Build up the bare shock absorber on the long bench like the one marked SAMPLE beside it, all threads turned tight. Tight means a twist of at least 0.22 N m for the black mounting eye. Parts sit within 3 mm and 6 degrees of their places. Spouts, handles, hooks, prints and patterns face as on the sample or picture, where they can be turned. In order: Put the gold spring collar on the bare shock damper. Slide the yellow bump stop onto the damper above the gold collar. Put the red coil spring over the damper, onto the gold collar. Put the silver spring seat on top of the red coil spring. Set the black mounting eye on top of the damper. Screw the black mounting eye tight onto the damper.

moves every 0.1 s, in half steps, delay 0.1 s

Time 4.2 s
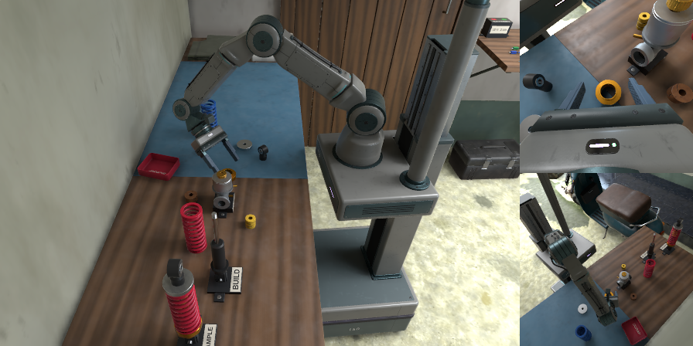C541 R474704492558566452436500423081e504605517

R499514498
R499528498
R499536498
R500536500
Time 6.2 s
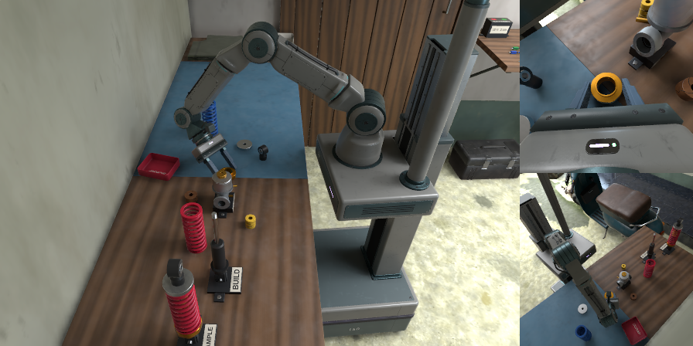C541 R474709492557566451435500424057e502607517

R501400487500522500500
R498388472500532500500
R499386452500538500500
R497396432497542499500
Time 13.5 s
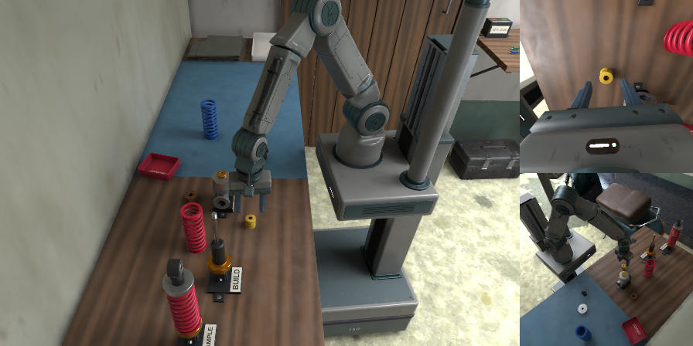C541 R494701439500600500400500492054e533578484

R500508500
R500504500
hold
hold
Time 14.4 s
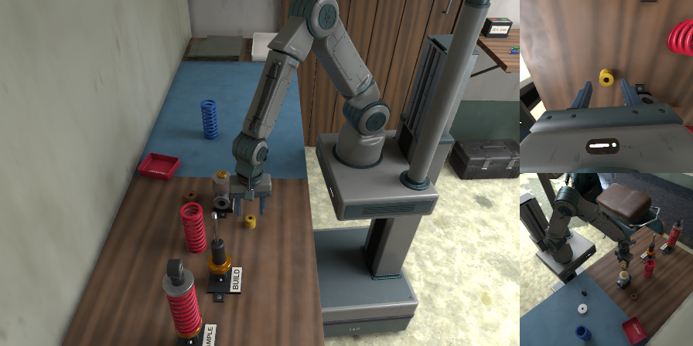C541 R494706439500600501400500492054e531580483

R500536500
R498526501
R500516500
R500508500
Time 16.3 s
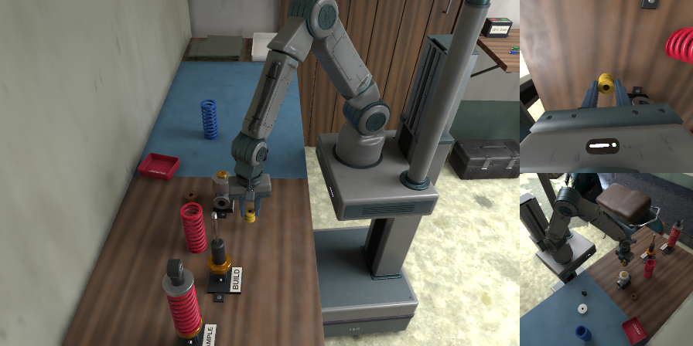C541 R492697436499600501401499483029e533578485

R483394453499458498500
R479396444500454500500
R476398439500450500500
R474400433500448500500
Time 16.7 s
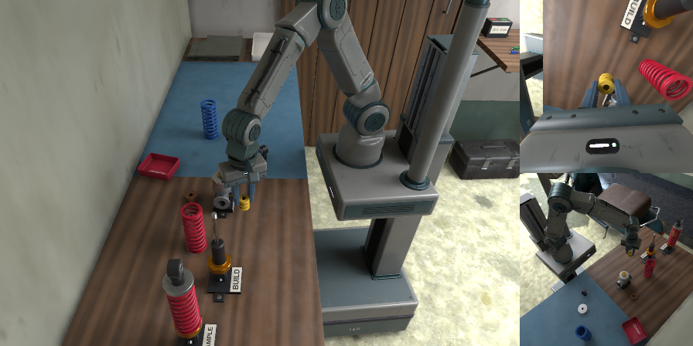C541 R488675425499600500412500452029e537575486

R473404431500448500500e477516484
R472408427500450500500e467524476
R470412424500452500500
R470416419500454500500
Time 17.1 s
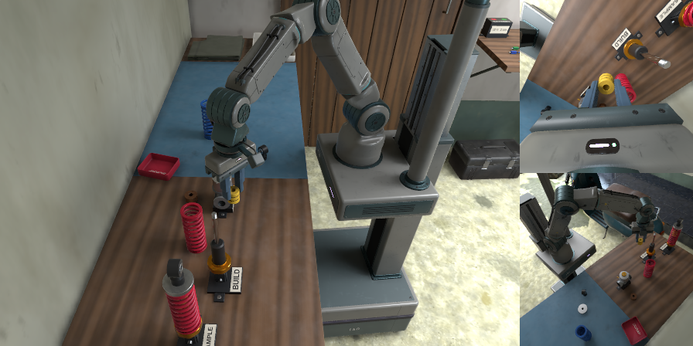C541 R483654409500600500436500423029e531580481

R470422419500460500500
R470440424501468502500
R477462434501478502500
R485490457
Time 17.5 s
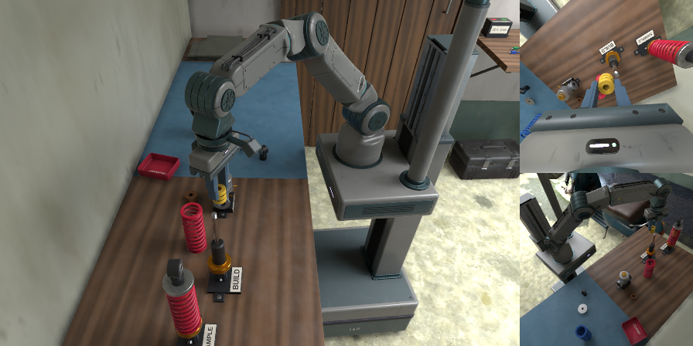C541 R477640394500600500456500410029e525590467

R492510481500498500500
R497512495
R499508498
hold
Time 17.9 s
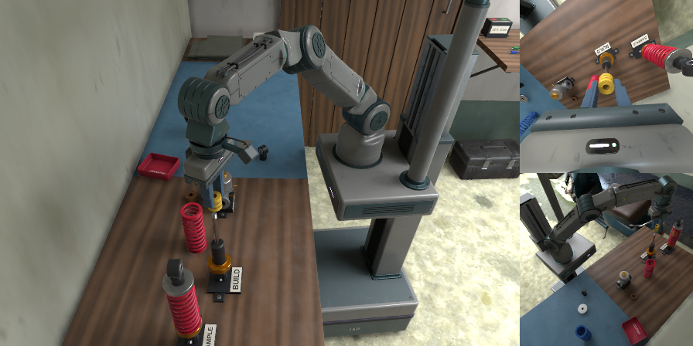C541 R476642391500600500457500410029e524592464

R500502500
hold
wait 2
R495514503
R490528507
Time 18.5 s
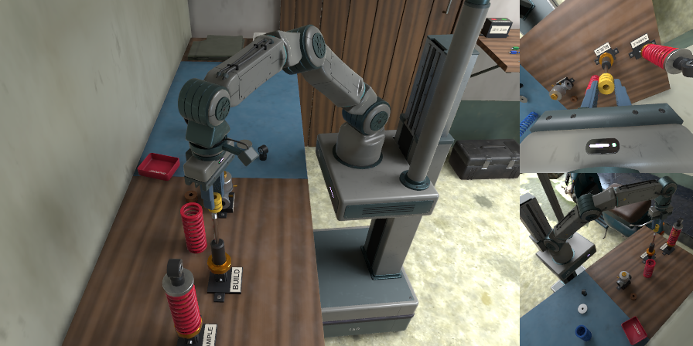C541 R476642391500600500457500410029e523593464

R493530507
R499524503
R502526499
R500540500
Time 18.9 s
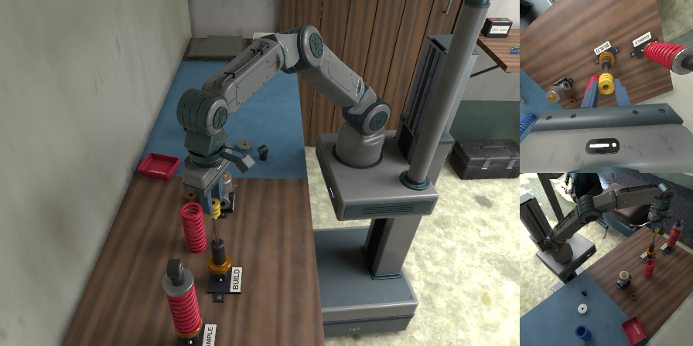C541 R475648392500600500457500410029e523593466

R498568501
R498590501e481516508
R498600501e477520506
R498594501e479520502
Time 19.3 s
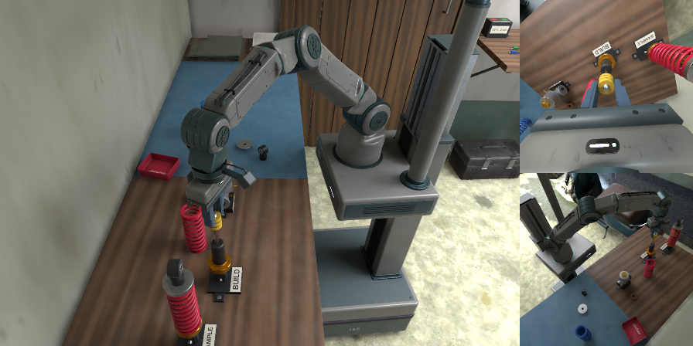C541 R475662392500600500457500410029e519595467

R499572503
R499548503
R499528503
R498526501
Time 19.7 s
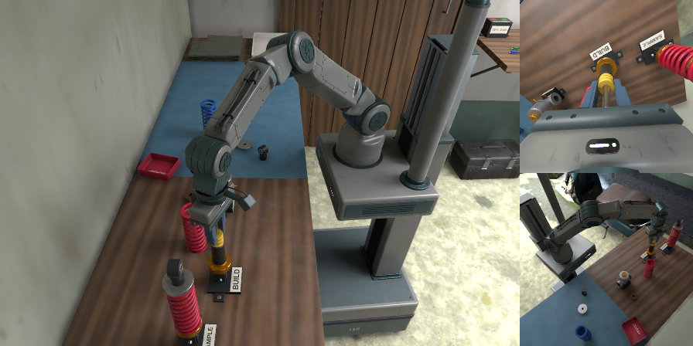C541 R475672392499600499457499410029e518597466

R498518501
R498510501
R498508501
hold
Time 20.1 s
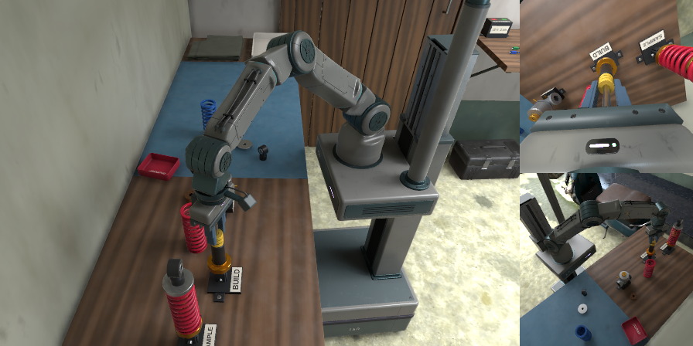C541 R475672392499600500457499410029e518597466

hold
R499508503502500499519
hold
hold
hold
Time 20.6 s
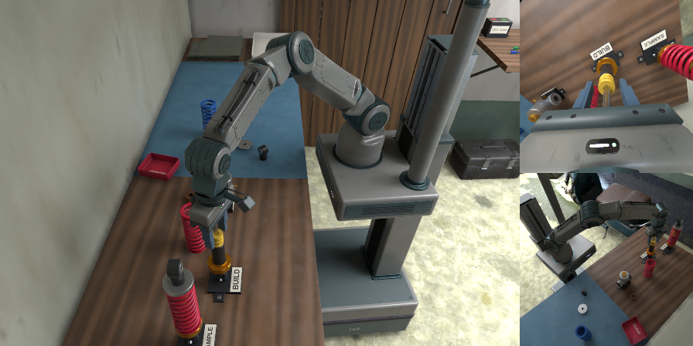C541 R475673392500600500457500410048e518597466

R498488504
R493470507
R478458529502488506533
R458462560506470516500
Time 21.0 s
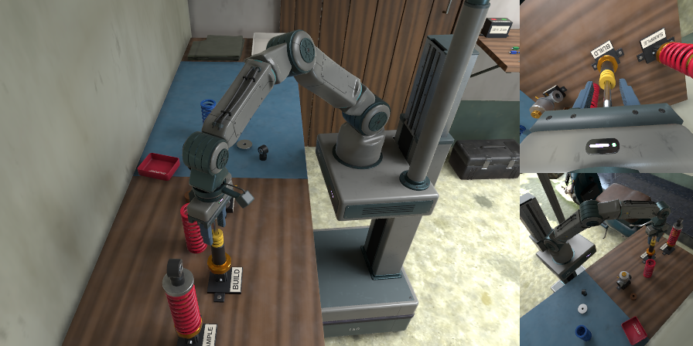C541 R473668395498600501460500408057e519595468

R443480584508456523500
R436496591507446529500
R440512586506448530500e514464570
R448526576503456527500
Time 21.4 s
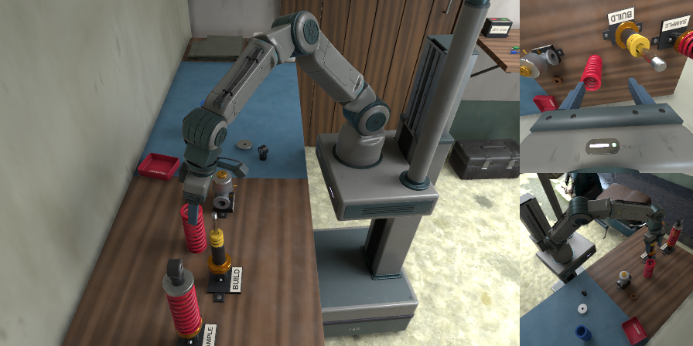C541 R460666412478597501495500400081e522587481

R462534555501470516500
R482530527500486507500
R494520506
R498512501
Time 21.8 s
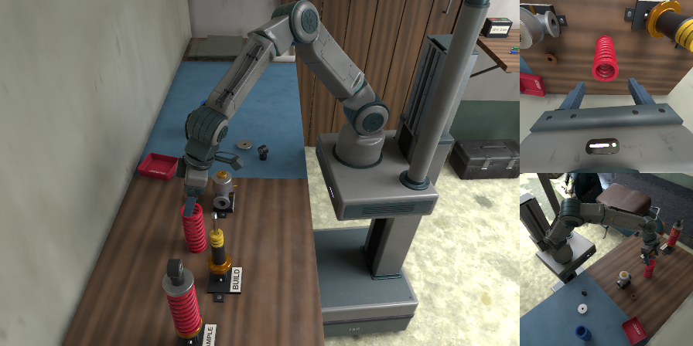C541 R455672420470595498509500400081e521586487

hold
R501502502
hold
R500500500
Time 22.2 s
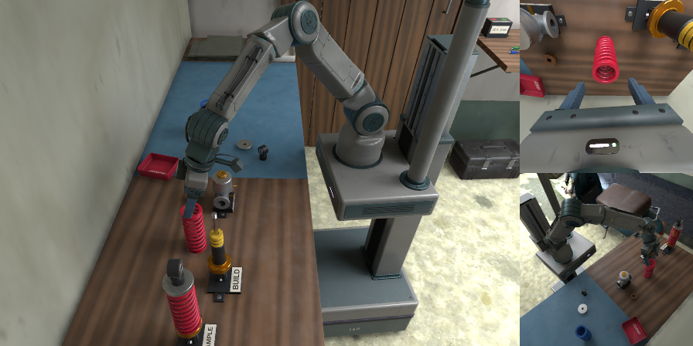C541 R455673420470595498509500400081e521586486

hold
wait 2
R498520501
R497540502
R498552501
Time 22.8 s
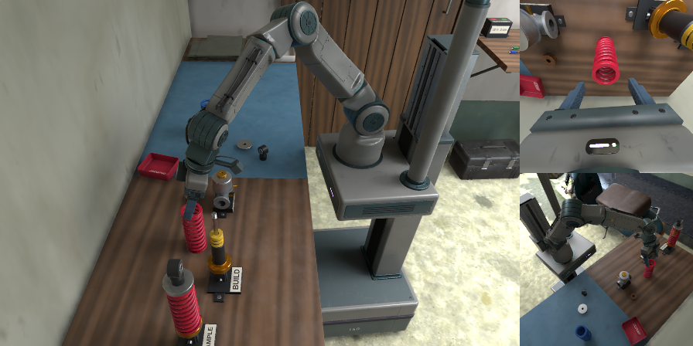C541 R454677420470595498509500400081e520587486

R500552500
R500540500
R499528503
R501512502
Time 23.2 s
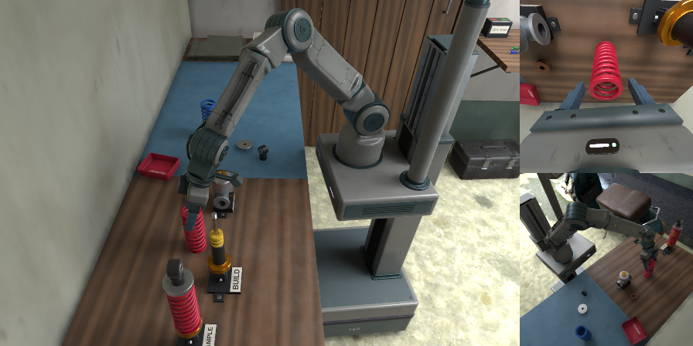C541 R454686420470595498509500400081e518590484

hold
hold
R499498498500500500470
hold
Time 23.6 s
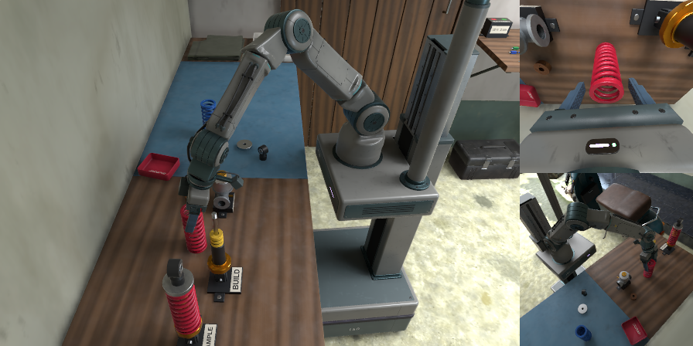C541 R454686420470595498509500400063e518590484

R500500500
hold
hold
R500500500500500500494
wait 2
R500480500
R502458499
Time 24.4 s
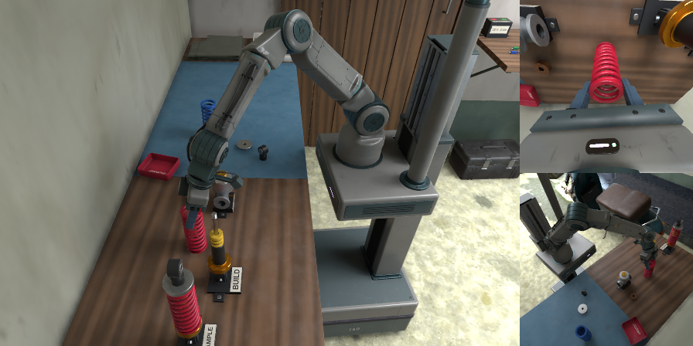C541 R454686420471596498509501400056e518589484

R504426495498492501500e516480520
R506404491498482501500
R508388487500476500500
R514382478500470500500
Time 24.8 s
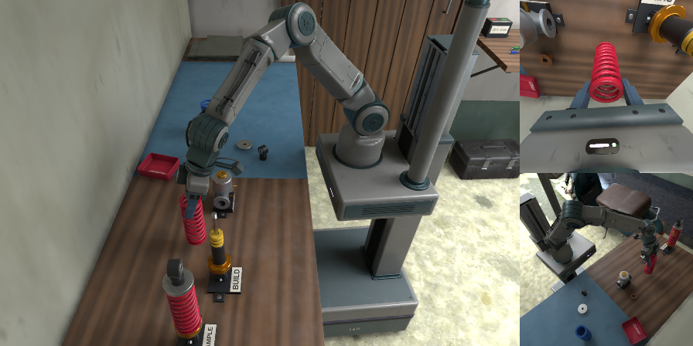C541 R455670419471596495517500401056e522585488

R517382472500466500500
R520384469498462501500
R525388462498460501500e511492505
R529390457500462500500e502498496
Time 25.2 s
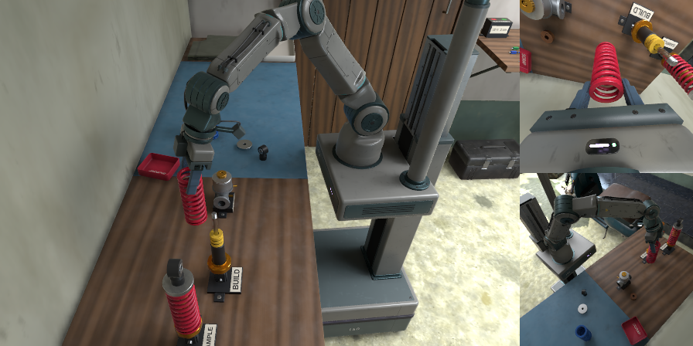C541 R460643411474596487546500411056e526581490

R530394451500462500500e500502483
R534398446498462501500
R540404442498466501500
R541416439500470500500
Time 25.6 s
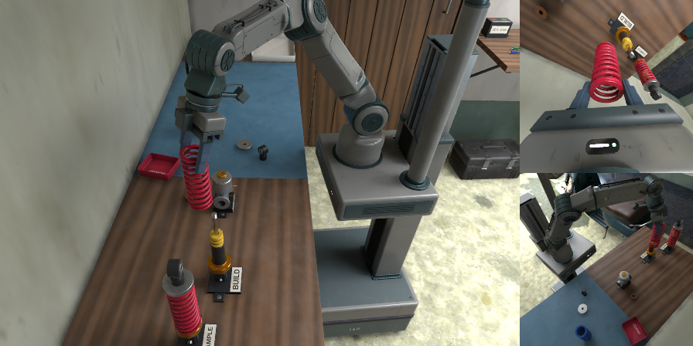C541 R466624402478596481566500425056e527582485

R537454441500478500500
R531492453498486501500
R518512476498492501500
R506514494
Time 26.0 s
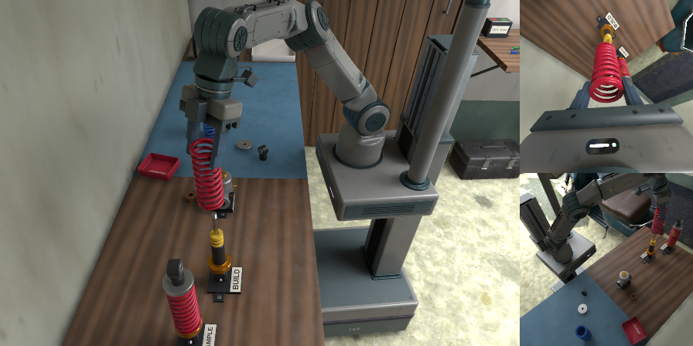C541 R474617391481596478576500435056e527584478

R500512500500500500500
R501506502
R501500502
hold
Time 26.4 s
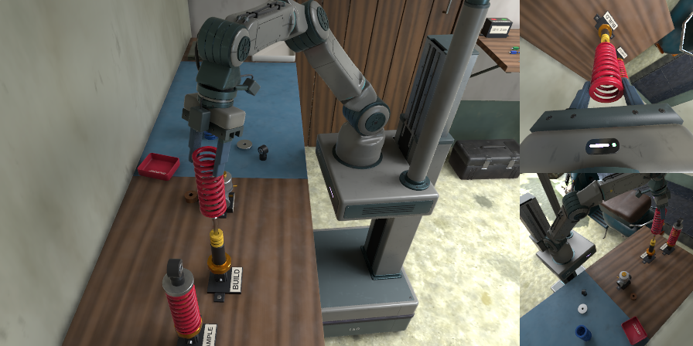C541 R474619391481596478576500435056e527584478

hold
hold
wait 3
R502496503
hold
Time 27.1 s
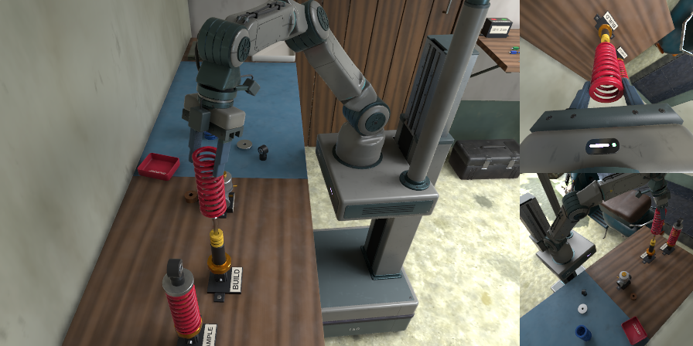C541 R474619391481596478576500435056e527584479

hold
hold
R503518501
R503542501
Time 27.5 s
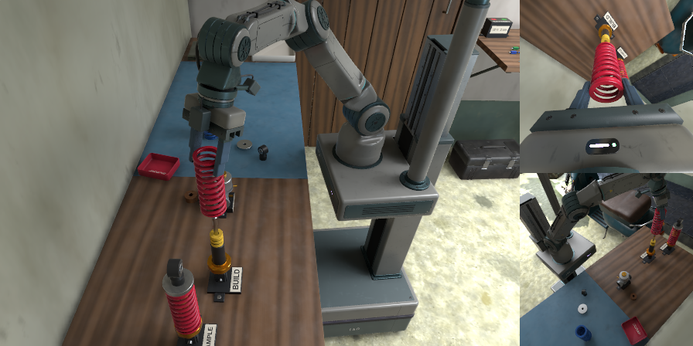C541 R474621391481595477576500435056e527583479

R503572501e489502519
R501590502e485506520
R499602503e484510516
R499604503e484512508
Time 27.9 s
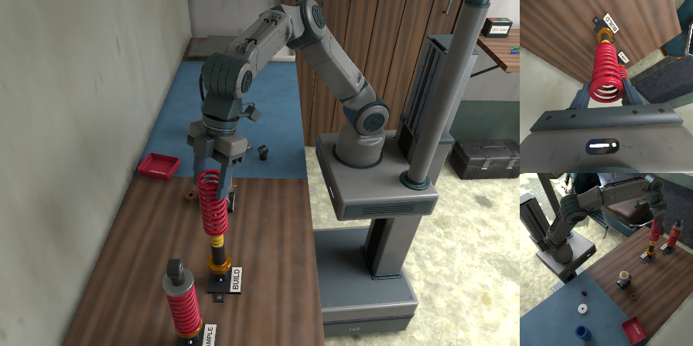C541 R474639391480595477576500435056e524585483

R504600502e482514502
R502588503e483514500
R502562503e486512497
R501538502501500502500
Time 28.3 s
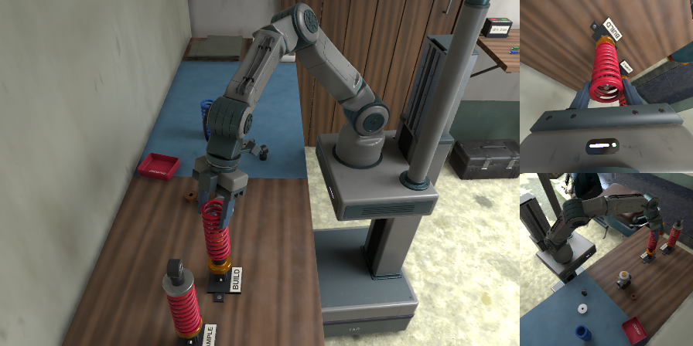C541 R474659391480595477576500436056e520587483

R501518502
R501506502
hold
hold
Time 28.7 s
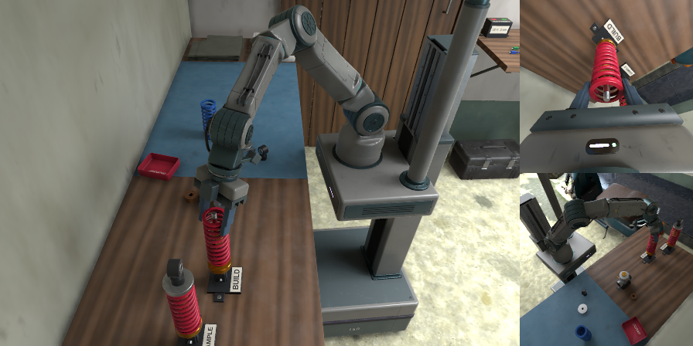C541 R474662391480595478576501436056e520588483

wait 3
R499504498
R498512497
R498516497499500498500
R502512499
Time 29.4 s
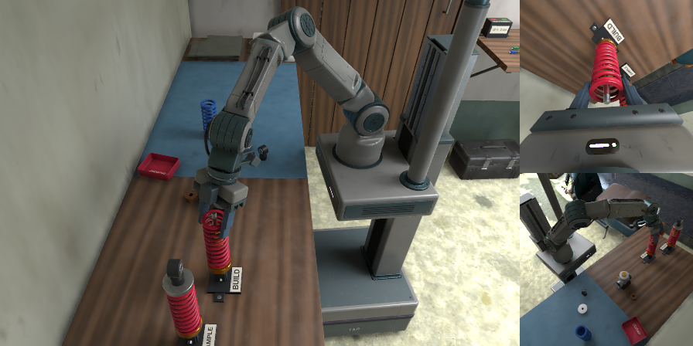C541 R474663390480595478576501435056e519589482

hold
R502512499
R502512499502500499500
hold
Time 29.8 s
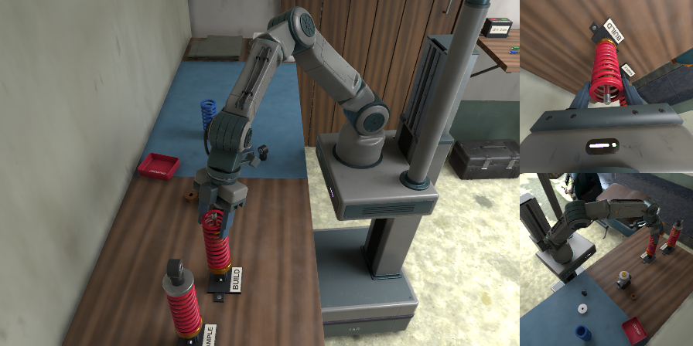C541 R474663390480595477576501435056e519589482

R502510499
R502504499
R502496499
R502490499
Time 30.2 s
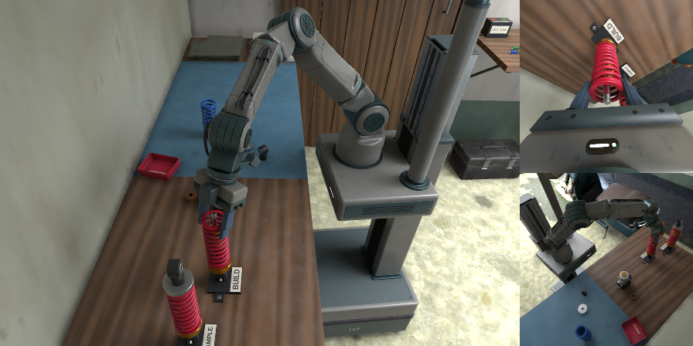C541 R474664390480596478576501435056e519589482

R503484501
R501486502
hold
hold
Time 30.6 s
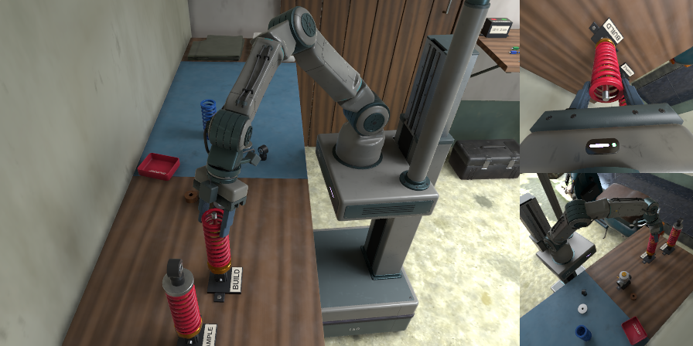C541 R474662390480596478576501436056e520589482

hold
R501494502
hold
hold
hold
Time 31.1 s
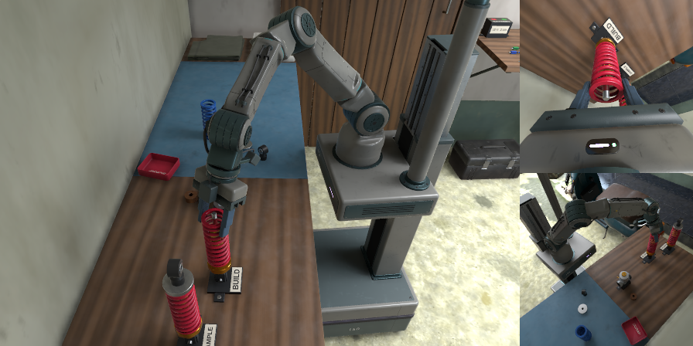C541 R474662390480596478576501435056e520588482

R501504502
R501510502
R501514502
R501512502
hold
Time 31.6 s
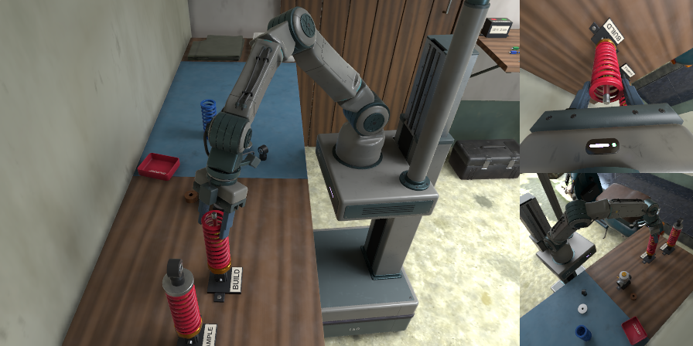C541 R474664390480595478576501435056e519589482

hold
hold
hold
R500502500500500500519
hold
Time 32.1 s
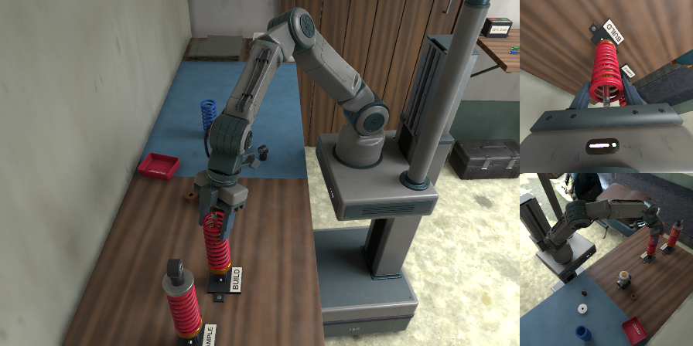C541 R474665390480595477576501435062e519589482

hold
hold
R502488503
R504468507
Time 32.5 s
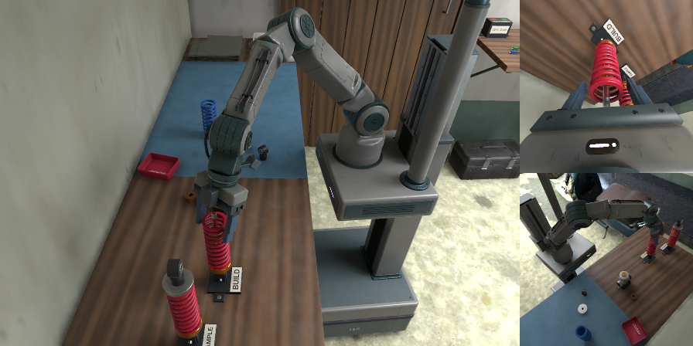C541 R474664390480595478576501435075e519589482

R508442516500498500500
R511420531502494499500e521474534
R513420559503490498500
R513436590504488495500
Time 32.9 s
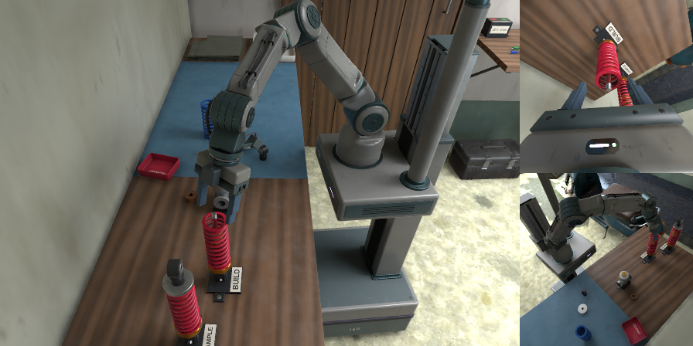C541 R476650397482596478579501439075e524583489

R514462611504486495500
R515486623504486495500e545466588
R513506626507484496500e544474586
R511518628507482496500e542482580
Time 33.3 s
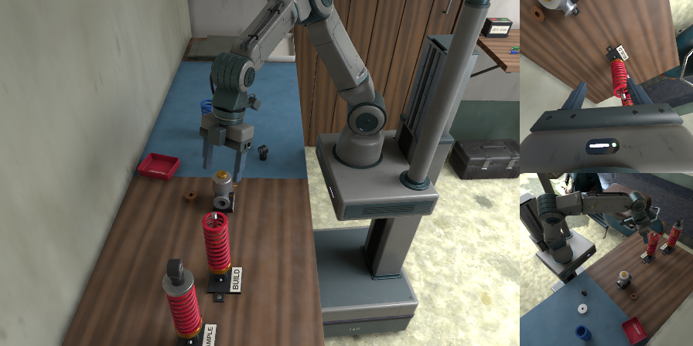C541 R479645422486597480585501447075e534575507

R512526625507482496500e540488574
R511532623507482496500e535494570
R509536621507480496507e531498568
R511540620507480496500e526504567
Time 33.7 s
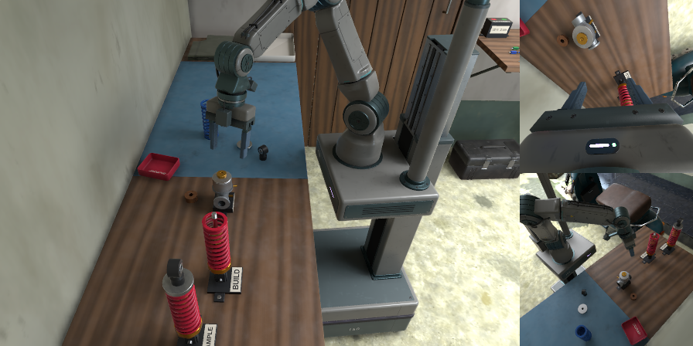C541 R480652448491598483592501460082e542574523

R510542619508480494500e523508566
R512544618509480496500e519512564
R511548616508480497500e519516564
R511552616508480497500e520520561
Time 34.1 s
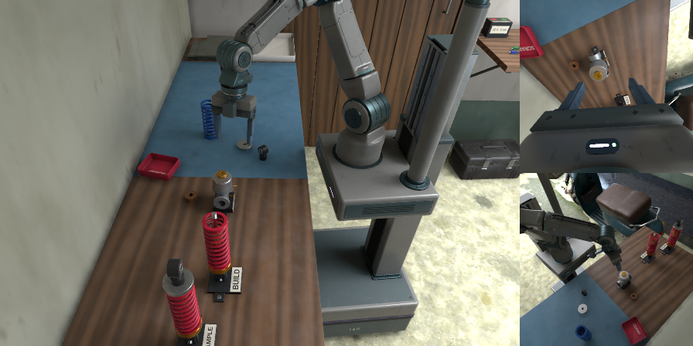C541 R482661474496599487597501474082e547576537

R509554614508480497500e517522558
R510556611508480497500e516522557
R509558610509482499500e515524555
R509560610509482499500
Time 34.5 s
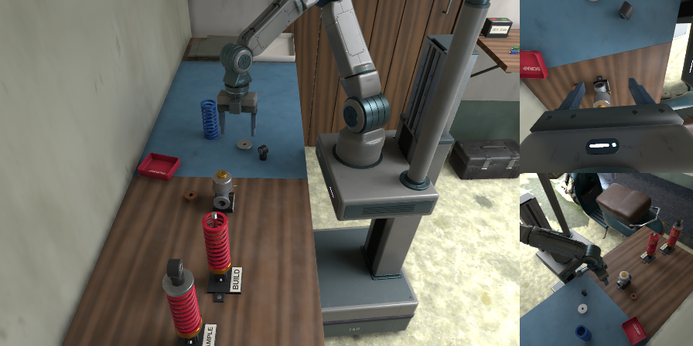C541 R484673498499600492599500489082e550581550

R509564607509482499500
R511568606507484500500
R510572601506486498500
R508576598506486498500e505540550
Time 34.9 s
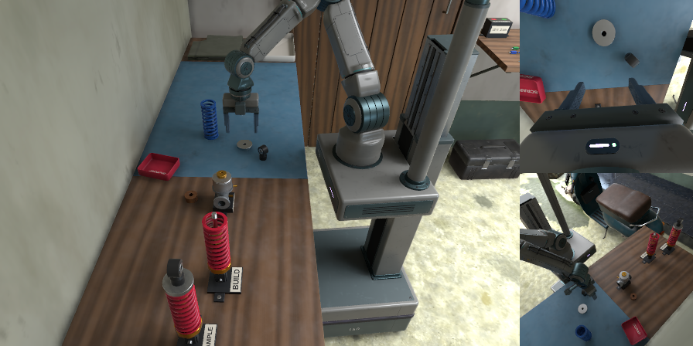C541 R486688520500600497600500501082e552588560

R507578582506488501500e499542544
R505574562504492502500
R506558537503494501500
R501540516
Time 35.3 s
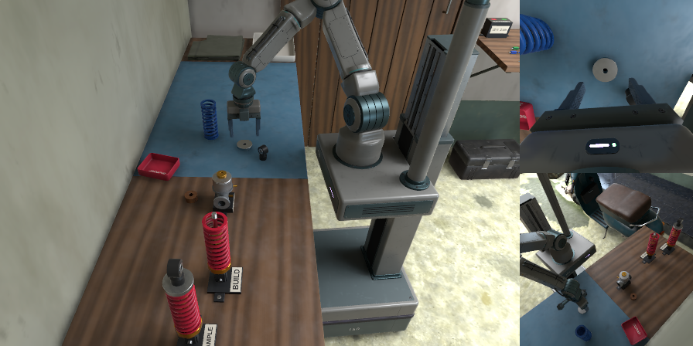C541 R487703534500600500600500508082e551596568

R501522504
R501510502
R500504500
hold
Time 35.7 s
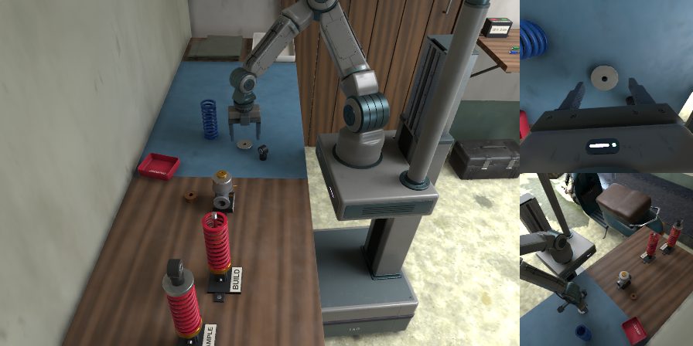C541 R487706535500600500600500508082e550597569

hold
hold
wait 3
R497520502
R495538503
